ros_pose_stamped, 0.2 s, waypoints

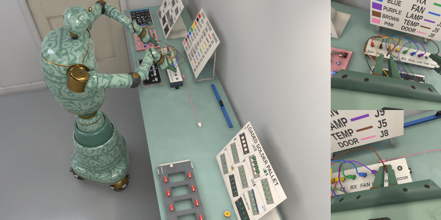R 618 96 97, 68 0 -73, 0 -100 1, 11. L 539 321 169, 69 2 -72, 1 -100 -2, 15. Base. Camera 340 -1517 1448, 8 68 -73, 98 -17 -5
right_pose: {position: {x: 0.6183, y: 0.0957, z: 0.0972}, orientation: {x: 0.930, y: 0.003, z: 0.367, w: 0.003}}
right_gripper: {position: 0.0110}
left_pose: {position: {x: 0.5386, y: 0.3211, z: 0.1691}, orientation: {x: -0.929, y: -0.003, z: -0.371, w: 0.010}}
left_gripper: {position: 0.0150}
base: {forward: 0.0000, left: 0.0000, turn_left: 0.000}

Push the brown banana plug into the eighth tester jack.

right_pose: {position: {x: 0.6178, y: 0.0954, z: 0.0945}, orientation: {x: 0.928, y: 0.002, z: 0.374, w: -0.001}}
right_gripper: {position: 0.0002}
left_gripper: {position: 0.0000}
base: {forward: 0.0000, left: 0.0001, turn_left: 0.000}
